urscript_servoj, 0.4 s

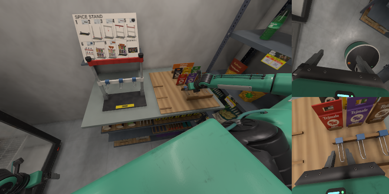R joints 35 96 -63 111 55 -38 54, 488 -600 929, 51 -15 -85, -29 -96 0, 34. L joints 63 86 -103 123 63 -59 46, 343 438 823, 0 0 -100, 0 -100 0, 110. Torso joints 700. Base. Head -26 49. Camera 123 -34 1488, 59 -29 -75, -43 -90 0
servoj([0.6078, 1.6689, -1.1045, 1.9339, 0.9599, -0.6711, 0.9361]) # right
rq_move(177) # right
servoj([1.0913, 1.4974, -1.7977, 2.1544, 1.1012, -1.0225, 0.7971]) # left
rq_move(0) # left
set_torso([0.700])
set_base([0.000, 0.000, 0.0000])
set_head([-0.4468, 0.8503])

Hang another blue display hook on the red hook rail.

servoj([0.5948, 1.5847, -1.1079, 1.8425, 0.9165, -0.6584, 0.9386]) # right
set_head([-0.4449, 0.8517])
